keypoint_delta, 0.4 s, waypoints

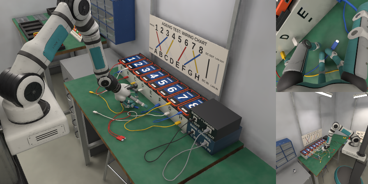R -29 839 1131, 59 76 27, -69 64 -32, 18, tips 0 -17 145, 110 -35 132, 11 13 145, -11 14 145, -109 -35 133. Base. Camera 861, -1 57 82, 100 1 0

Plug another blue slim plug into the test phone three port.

R462498498513498473504504480t500499501i504499496m500501502r500500501l496499497
